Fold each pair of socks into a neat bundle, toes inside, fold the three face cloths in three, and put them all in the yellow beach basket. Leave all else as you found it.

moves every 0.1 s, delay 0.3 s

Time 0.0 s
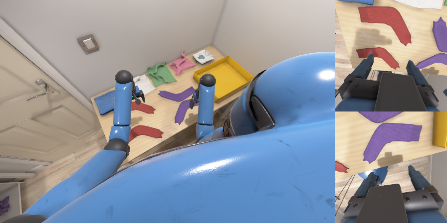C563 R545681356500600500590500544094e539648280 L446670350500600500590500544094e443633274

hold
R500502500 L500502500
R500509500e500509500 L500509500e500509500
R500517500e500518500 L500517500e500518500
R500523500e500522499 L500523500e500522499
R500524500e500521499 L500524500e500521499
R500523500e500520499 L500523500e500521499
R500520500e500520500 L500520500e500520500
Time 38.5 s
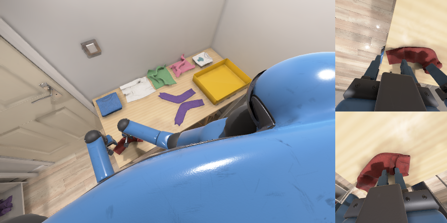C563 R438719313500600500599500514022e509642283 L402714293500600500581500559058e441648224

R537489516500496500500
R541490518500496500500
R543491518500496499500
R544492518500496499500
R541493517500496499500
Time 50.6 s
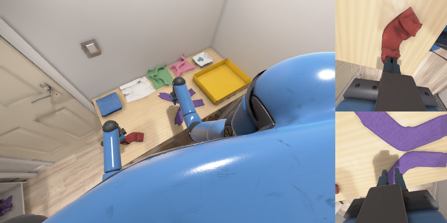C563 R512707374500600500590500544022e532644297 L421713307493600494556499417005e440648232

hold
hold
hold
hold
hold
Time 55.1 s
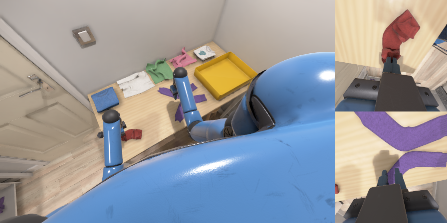C563 R512687374500600500590500544022e531644298 L422692308488599493553500415005e440648235

L500500499
hold
hold
L502500500498503502500
L504500501497506505500
L506501502496507507500
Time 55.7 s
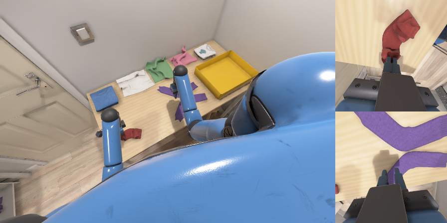C563 R512685374500600500590500544022e531643299 L422690308488599493553500415005e440647235

L508501502496508508500
L509501502495509510500
L510502502495510511500
L511502502496510512500
L511502502496510513500
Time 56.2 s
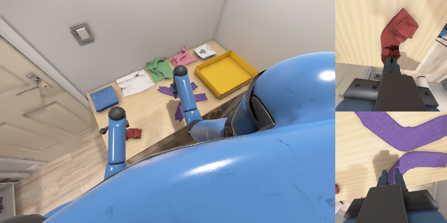C563 R512685374500600500590500544022e531643299 L425690309476596489542500409005e442647237

L512503502496510514500
L512503502496509514500
L512503503496508514500
L512503503497507514500
L511504502498505514500
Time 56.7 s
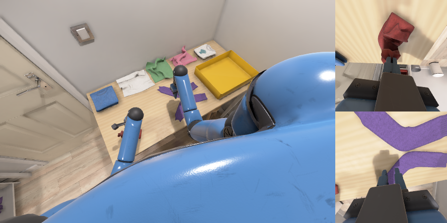C563 R512685374500600500590500544022e531643299 L432692310448584488523500403004e445646240

L510504502498503513500
L511506502498501513500
L511509501498500513500
L511511501498499514500
L511512501498499513500
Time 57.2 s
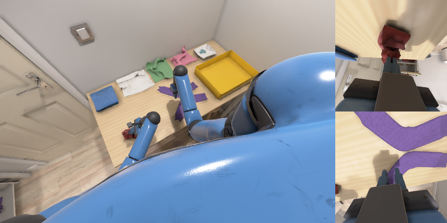C563 R512685374500600500590500544022e531643299 L438694312426566489515500401004e451645245

L509510501498499510500
L506508501499499507500
L503504500499500504500
hold
L500500500
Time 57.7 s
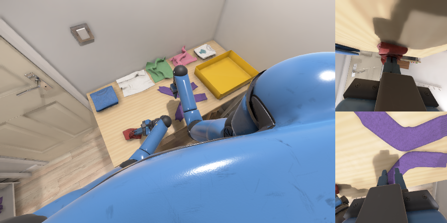C563 R512685374500600500590500544022e531643299 L443700312414549485517500401004e459640256

hold
hold
hold
L499500499
L498500498 B500498500
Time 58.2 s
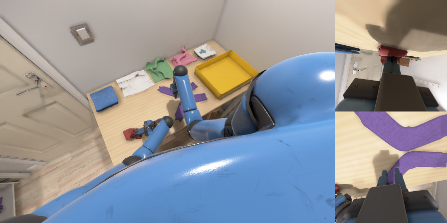C563 R512685374500600500590500544022e531643299 L443700312413547485516499401004e460639257

L496500498 B500496500
L496499498 B500494500
L495500497 B500493500
L493500496 B500492500
L491500496 B500491500
L490499495 B500489500
